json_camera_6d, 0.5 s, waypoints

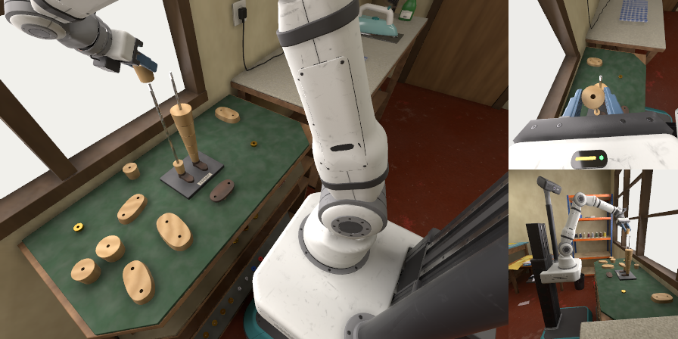R -258 -243 573, 24 -3 97, 95 22 -23, 39. Base. Camera 1443, -2 -66 -75
{"arm": {"position": [-0.258, -0.243, 0.573], "rotation": [0.210, -0.974, -0.086, 0.947, 0.224, -0.228], "gripper": 0.039}, "base": [0.000, 0.000, 0.000]}

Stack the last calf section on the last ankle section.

{"arm": {"position": [-0.259, -0.235, 0.582], "rotation": [0.210, -0.974, -0.086, 0.948, 0.224, -0.228], "gripper": 0.031}, "base": [0.000, 0.000, 0.000]}
